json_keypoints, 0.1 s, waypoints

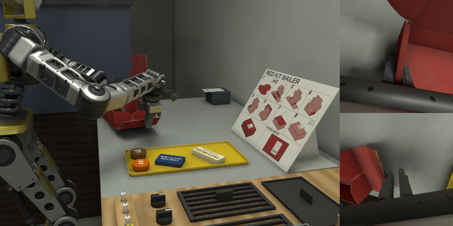R 467 -143 74, -4 37 -93, 7 -93 -37, 12. L 436 254 28, 56 -1 -83, 9 -99 7, 9. Base. Camera 178 -1295 465, 30 91 -28, 95 -32 -1
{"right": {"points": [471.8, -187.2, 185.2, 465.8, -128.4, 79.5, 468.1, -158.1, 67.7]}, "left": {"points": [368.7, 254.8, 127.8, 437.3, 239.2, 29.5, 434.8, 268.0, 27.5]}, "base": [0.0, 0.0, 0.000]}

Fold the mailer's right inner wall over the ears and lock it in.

{"right": {"points": [469.9, -151.1, 226.4, 462.8, -85.0, 121.6, 467.7, -144.9, 102.5]}, "left": {"points": [369.0, 251.5, 121.8, 437.2, 243.0, 22.9, 435.5, 263.0, 22.0]}, "base": [-0.2, 0.0, 0.000]}
